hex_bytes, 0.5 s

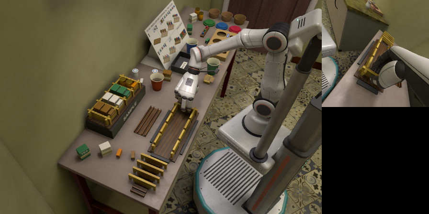R 166 1131 1010, -2 100 -3, -41 -4 -91, 10, tips 21 51 176, 33 82 177, 9 82 178, -14 61 79, -31 59 72. Base. Camera 1188, 1 75 67, 100 -1 0

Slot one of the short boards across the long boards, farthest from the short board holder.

7D8A846AF80580C802E5B7FF7E58028008248007FF82C7FD8127E78207F0801812800800800
